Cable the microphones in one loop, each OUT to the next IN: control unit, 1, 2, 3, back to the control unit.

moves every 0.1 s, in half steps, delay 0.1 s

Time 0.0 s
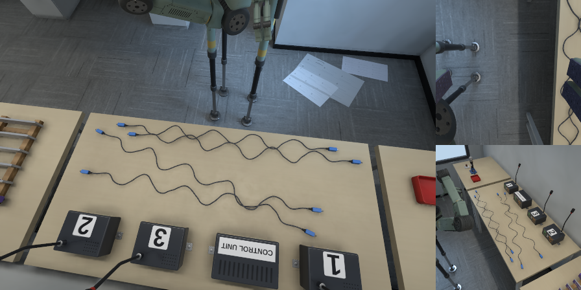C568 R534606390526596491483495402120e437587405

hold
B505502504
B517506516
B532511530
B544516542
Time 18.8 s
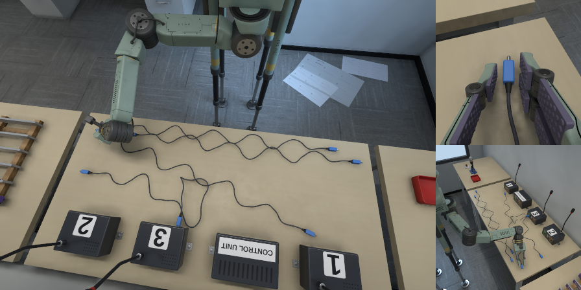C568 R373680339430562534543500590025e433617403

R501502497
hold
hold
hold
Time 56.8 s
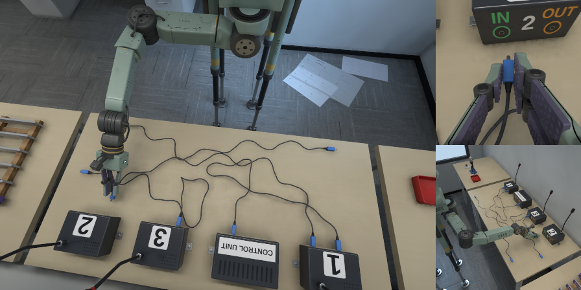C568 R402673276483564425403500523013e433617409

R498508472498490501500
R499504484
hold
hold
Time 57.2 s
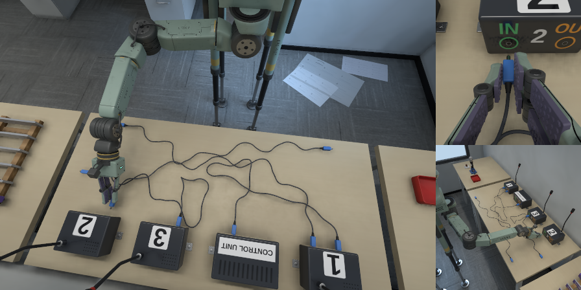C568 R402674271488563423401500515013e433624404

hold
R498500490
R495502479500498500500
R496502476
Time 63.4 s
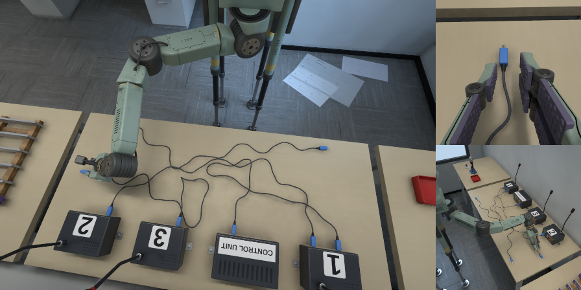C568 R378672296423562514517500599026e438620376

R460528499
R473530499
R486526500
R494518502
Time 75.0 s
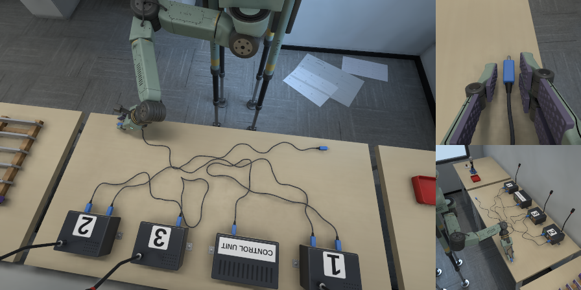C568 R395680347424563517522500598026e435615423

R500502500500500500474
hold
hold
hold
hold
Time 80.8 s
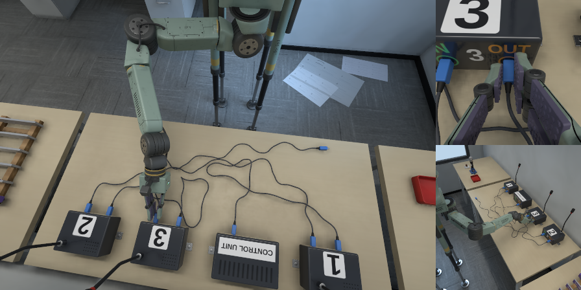C568 R443674257490562423401500513013e435613391

Re499500503
hold
hold
hold
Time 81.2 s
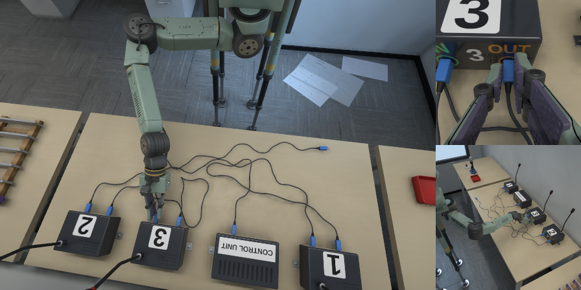C568 R443674257490562423401499513013e435612391

hold
R501500502500500500513
hold
hold
hold
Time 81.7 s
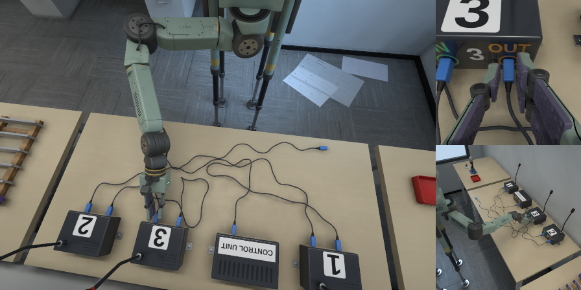C568 R443674258490562422401500513023e435612391

hold
hold
R502488506
R506468515
R524452527500492500500
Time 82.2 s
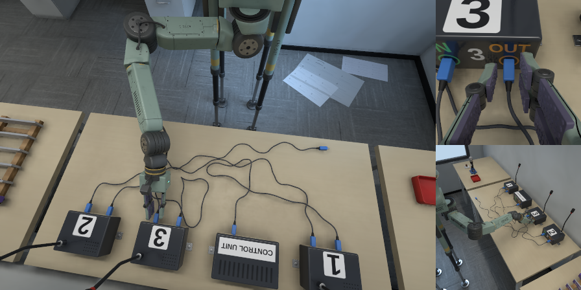C568 R443673258490562423401500513026e435612392

R549452536500480500500
R576462542500472500500
R594478544499470498500
R603490543501468497500e497500531
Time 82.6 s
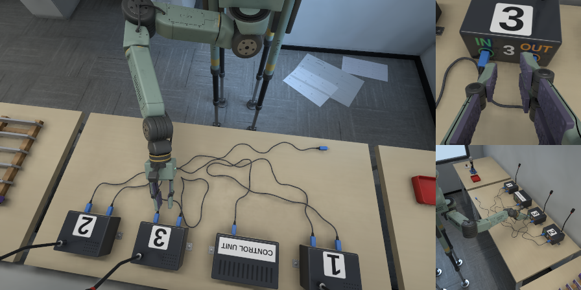C568 R454664266500562422400499499026e436603399

R608496544502466499500e495510528
R608498544500466500500e498504518
R608500544499468498500e502496513
R608500544499468498500
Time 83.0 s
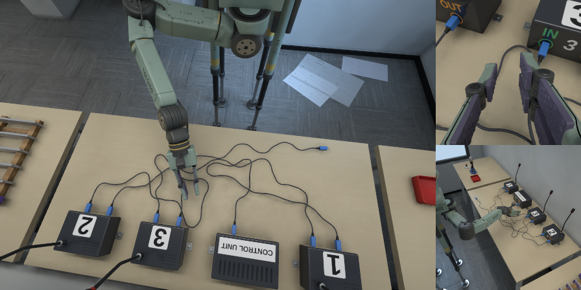C568 R476663275518562424403499476026e436603404

R607500542502468499500
R610500543502466499500
R610500543499466498500
R607502545499468498500
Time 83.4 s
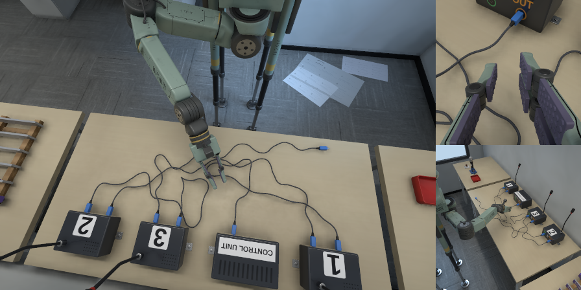C568 R498663284535562430411500455026e436602405

R608502544499468498500
R606502544500468500500
R606502544502468499500
R610504546502466499500
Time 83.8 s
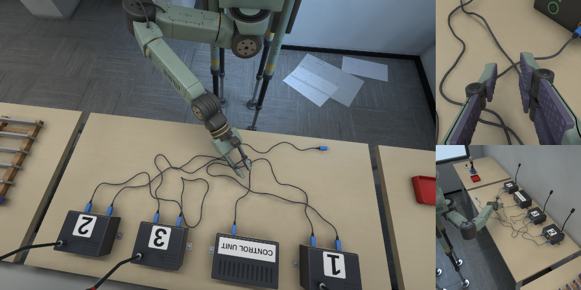C568 R520663294550562439423500436026e436604401

R606508544499468498500e504508449
R607510545499468498500
R605512546500468500500
R604512545500468500500
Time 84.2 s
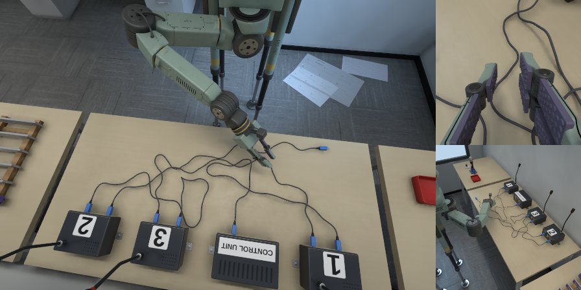C568 R542664303563561452439500420026e437606391

R600514543500468500500
R591514539501468497500
R581514536501468497500
R573514532500468500500
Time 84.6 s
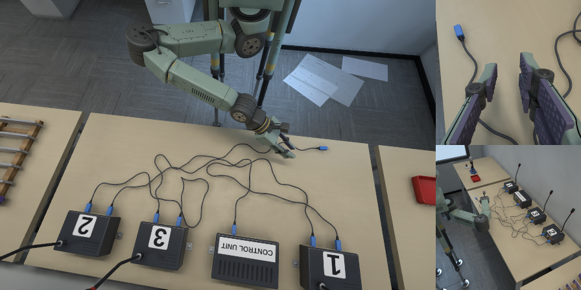C568 R562667311573561468459500409026e440609375

R567512529500468500500
R556510525500470500500
R546508521499470498500
R533506516499474498500
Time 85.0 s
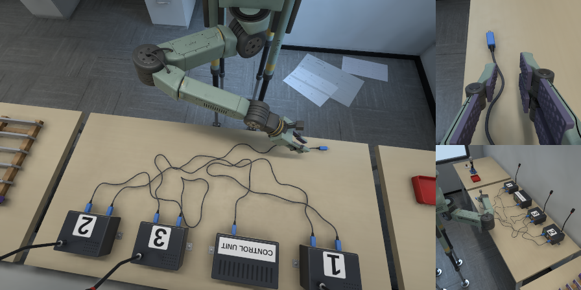C568 R575670317578561485480500402026e445616362

R516504509
hold
hold
R499500498
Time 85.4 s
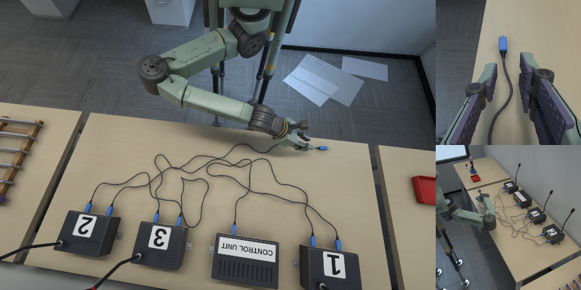C568 R579670319579560491489500401026e447622358

hold
hold
hold
R501500497
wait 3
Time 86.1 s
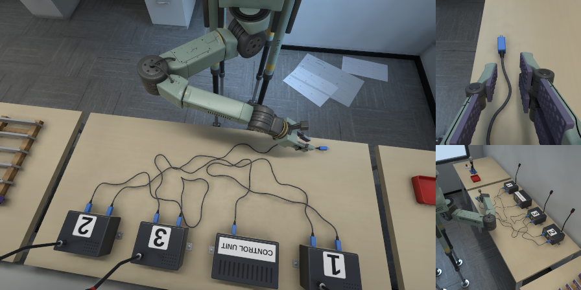C568 R579670318579560491489500401026e447622358

R528504502500498500500
R557510502500496500500
R571514504
R566516503500496500500
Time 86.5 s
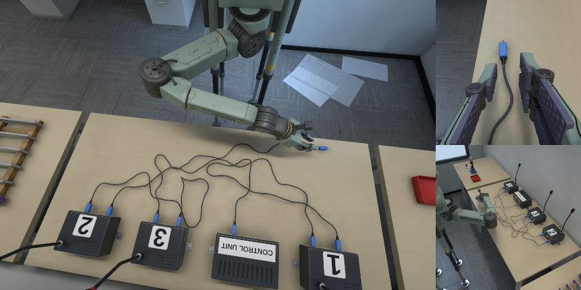C568 R584671318580560492490500400026e451621353

R553522502500496500500
R539528500500496500500
R524530500500496500500
R513526501500496500500
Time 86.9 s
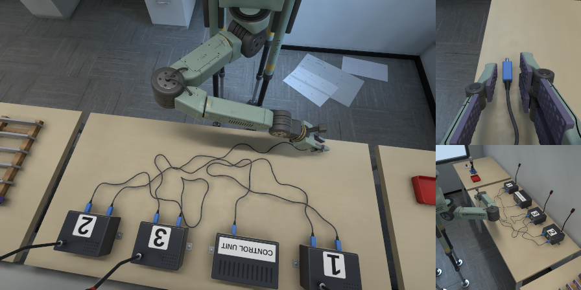C568 R596676319580560495493500400026e461619342

R506518501
R503510501
R502504499
hold
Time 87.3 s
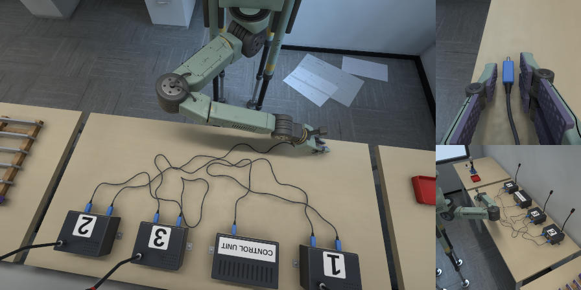C568 R597680319580560496495500400026e463622340

R500502500500500500474
hold
R500502500
hold
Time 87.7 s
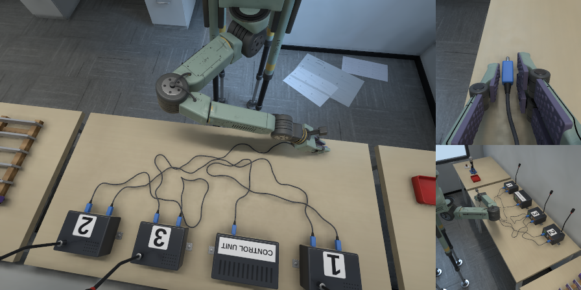C568 R597680319580560496495500400017e463622340

hold
hold
hold
hold
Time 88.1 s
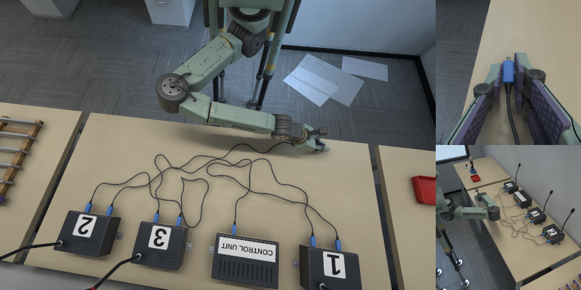C568 R597680319580560496495500400013e463622340

R499476498500504500500
R494452495500512500500
R482434481498524501500
R467432470500534500500
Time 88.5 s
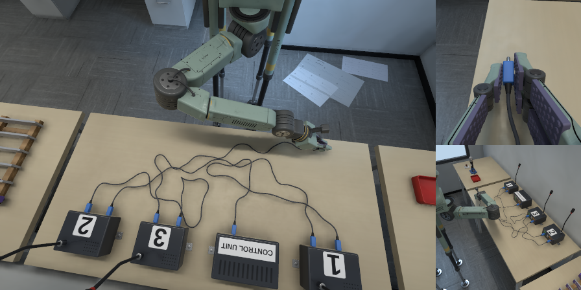C568 R597674318579560491489500401013e462618341

R452444455500538500500
R441456446500542500500
R436470440500542500500
R433478439500540500500e467510537
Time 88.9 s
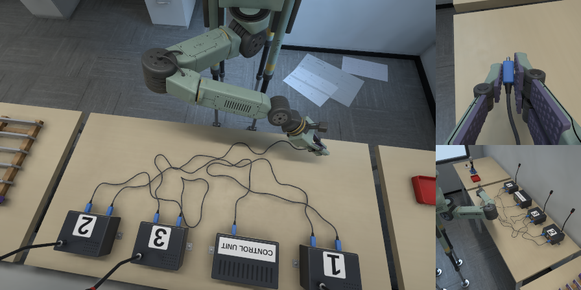C568 R586663308573561470462500407013e456608349

R432486437500540500500e470516533
R430492437500542500500e473522528
R428498435499544498500e477526523
R430502437500542500500
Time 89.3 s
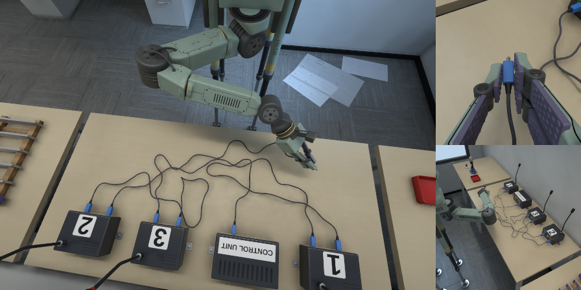C568 R572660295562561450437500422013e450611356

R431508439500542500500
R432510440500540500500
R431514439500542500500
R428518438498542501500e498526497
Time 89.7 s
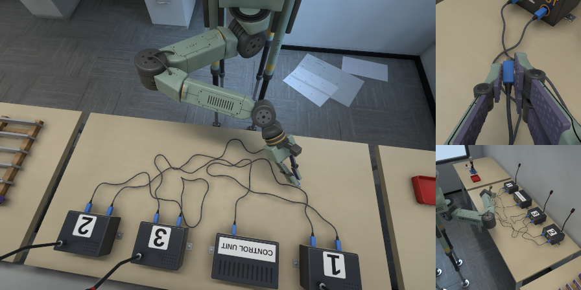C568 R557662283545560434417501444013e447617359

R432522440498542501500e503524491
R433526442500542500500
R437532444501542502500
R441532446501540502500
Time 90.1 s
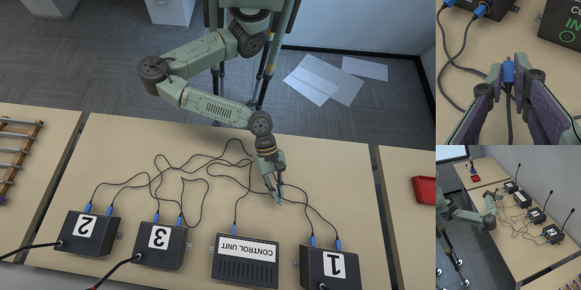C568 R543666270524560424404501471013e447623358

R450530449498540501500
R460526452498542501500e528518459
R469520456500542500500
R479514459500538500500
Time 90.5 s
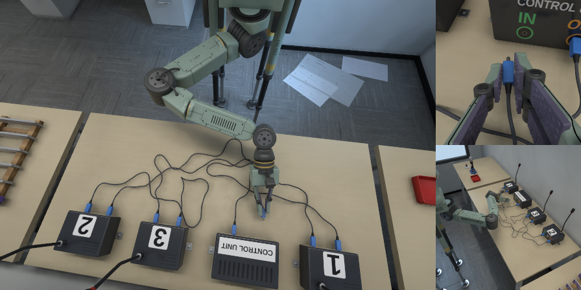C568 R533672260501560420400500499013e452629351

R486510466500524500500
R493508473
hold
R501500494500500500500
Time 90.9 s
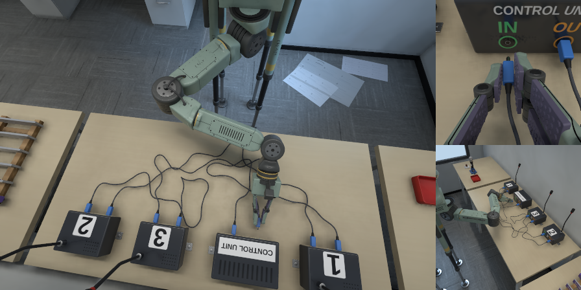C568 R530674253489560421401500514013e458631345

hold
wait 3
R501500502
hold
hold
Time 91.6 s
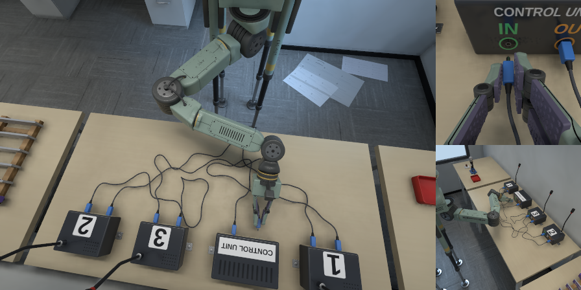C568 R530674253489560421401500514013e458631344

hold
R499500488501502502500
R498502477
R497502475500502500500
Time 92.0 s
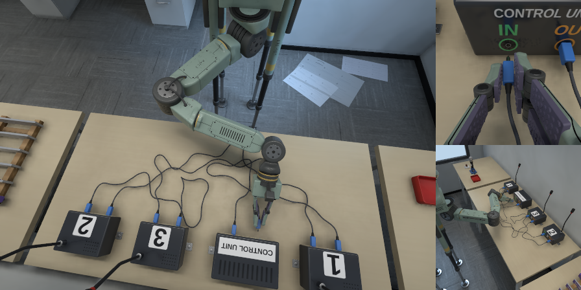C568 R530674251488560421401500515013e458631344

R496500481
R497498485
R498500487
R497500485498500501500
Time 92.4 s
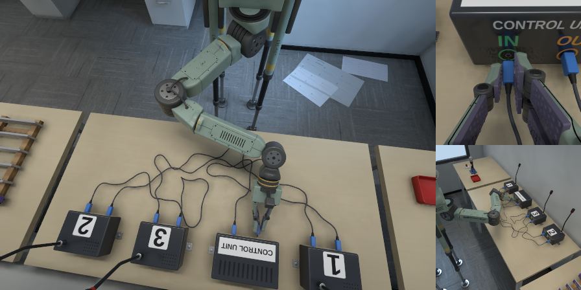C568 R530674248487560421401500516013e460631342

R497500485
R497500482
R495502479
R495502475496500501500
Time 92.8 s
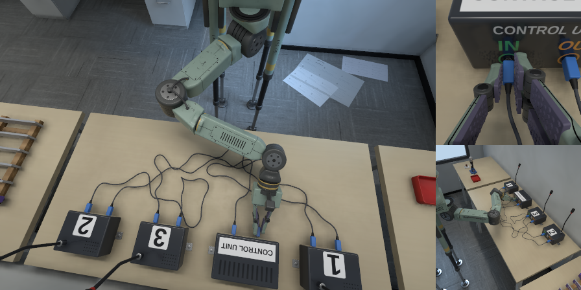C568 R530674246487561422401499516013e461631341

R492504474493500500500
R492504479
hold
hold
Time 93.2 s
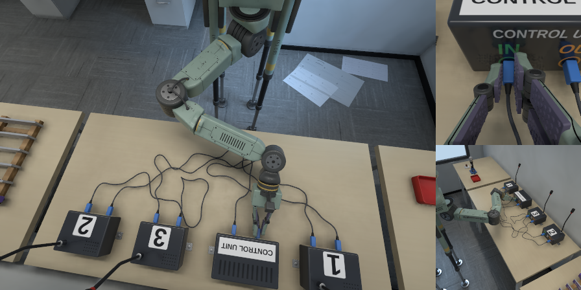C568 R529674245488560421401500515013e461631341

R497502492497500499500
R501500502
R501500504498500501500e500492500
hold
hold
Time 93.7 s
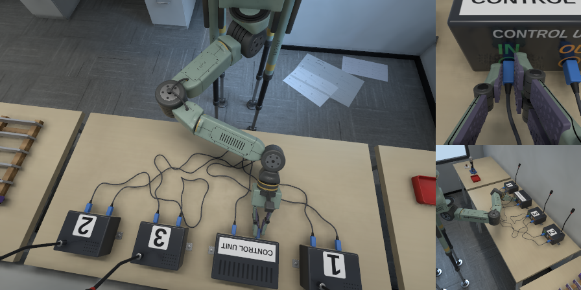C568 R529674245488560421401500515013e461631342

R498502494
R495502486500498500500
R494504480
R491504477496498501500
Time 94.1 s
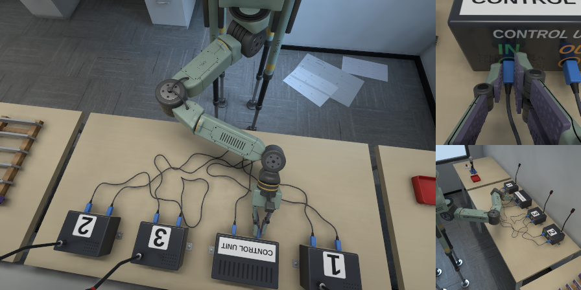C568 R529674245488560421401499515013e461630341

R491506477
hold
R493506476
hold
R492506479
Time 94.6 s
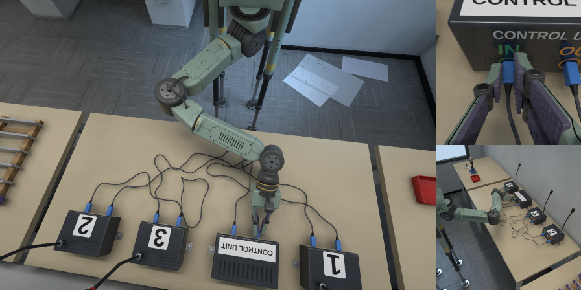C568 R529674245489561421401499513013e460630342

R498504490497502499500
R501504502499502498500
R501502504
R499502503500500500500
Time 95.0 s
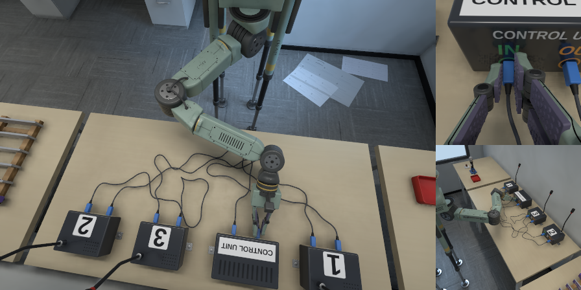C568 R529674245489560421401500514013e460630342

R501502502
hold
R501502502502500499513
hold
hold
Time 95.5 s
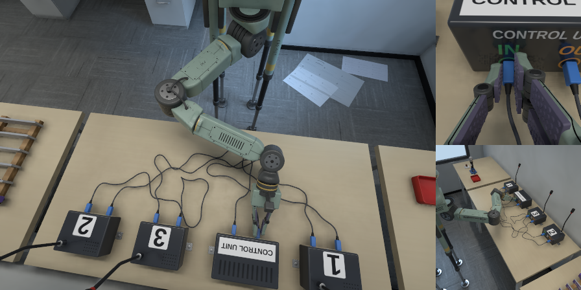C568 R529674245489560421401500514014e460631342

hold
hold
hold
R499496503
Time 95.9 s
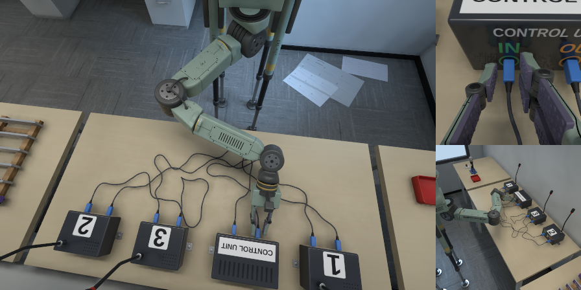C568 R529675245489561421401500514026e460631342

R501478512
R503458522
R505444535
R506446547501500502540
